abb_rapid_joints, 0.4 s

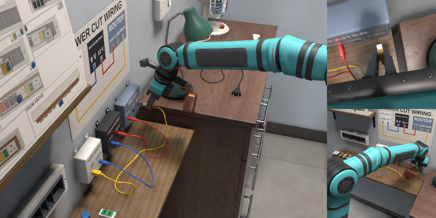R joints 15 8 99 9 51 157, 796 -165 114, 39 2 -92, 6 -100 0, 14. Base. Camera 311 923 921, 30 -76 -57, -93 -37 0
MoveAbsJ [14.7,8.2,98.9,8.9,51.2,157.4], vmax, fine, tool0;
g_MoveTo 13.8;
Set_base [0.0,0.0,0.0];

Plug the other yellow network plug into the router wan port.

MoveAbsJ [14.4,9.2,97.6,8.7,51.4,157.8], vmax, fine, tool0;
g_MoveTo 7.2;
